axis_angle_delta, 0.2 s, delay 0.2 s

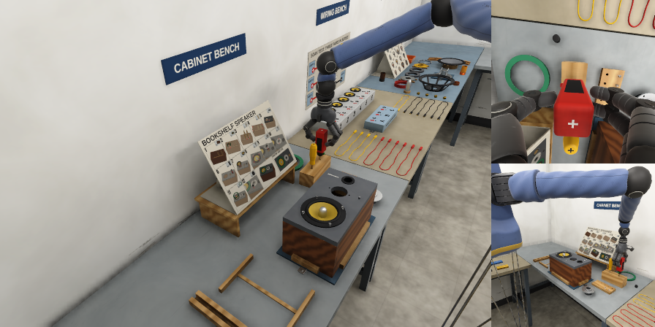R 708 -601 167, 0 0 -100, -99 16 0, 52, tips 0 -38 161, 15 37 163, -15 36 163. Base. Camera 437 629 890, 40 -73 -56, -90 -44 -6

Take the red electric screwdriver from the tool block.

position: -0.1 0.0 -0.2; rotation: 0.00 -1.00 -0.05 0.4; gripper: 4.3; thumb: 0.0 0.5 -0.3; index: 0.0 -0.5 -0.3; middle: 0.0 -0.4 -0.3
base: 0.0 0.0 0.0
